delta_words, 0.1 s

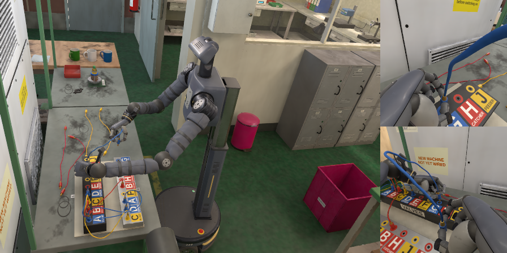R -241 1083 1376, 18 76 -62, -90 -12 -41, 2, tips 19 34 106, 22 57 108, 6 45 62, -10 43 56, -22 42 51. L -375 1152 1233, 2 74 67, 99 6 -9, 2, tips 18 -34 106, 20 -57 108, 6 -45 62, -10 -43 56, -22 -42 51. Base. Camera 1237, 8 55 83, 99 -14 0

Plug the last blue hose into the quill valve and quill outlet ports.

R right 0 close 2t501509496i499489493m500500500r500500500l500500500 L right 1 down 8 near 1 tipleft 1 close 2t501489494i500510494m500500500r500500500l500500500 B500500500
